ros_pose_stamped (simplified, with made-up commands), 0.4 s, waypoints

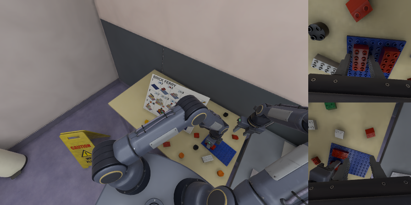R 481 -359 153, -1 0 -100, -6 -100 0, 46. L 402 -243 27, -9 -17 -98, 89 -46 0, 41. Base. Camera 42 23 828, 55 21 -81, 35 -94 0
right_pose: {position: {x: 0.4814, y: -0.3593, z: 0.1530}, orientation: {x: 0.999, y: -0.032, z: -0.004, w: 0.001}}
right_gripper: {position: 0.0456}
left_pose: {position: {x: 0.4017, y: -0.2425, z: 0.0268}, orientation: {x: 0.851, y: 0.516, z: -0.083, w: 0.048}}
left_gripper: {position: 0.0406}
base: {forward: 0.0000, left: 0.0000, turn_left: 0.000}

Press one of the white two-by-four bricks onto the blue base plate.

right_pose: {position: {x: 0.4816, y: -0.3596, z: 0.1525}, orientation: {x: 0.999, y: -0.032, z: -0.004, w: 0.001}}
left_pose: {position: {x: 0.4008, y: -0.2315, z: 0.0564}, orientation: {x: 0.851, y: 0.516, z: -0.079, w: 0.048}}
base: {forward: 0.0000, left: 0.0001, turn_left: 0.000}
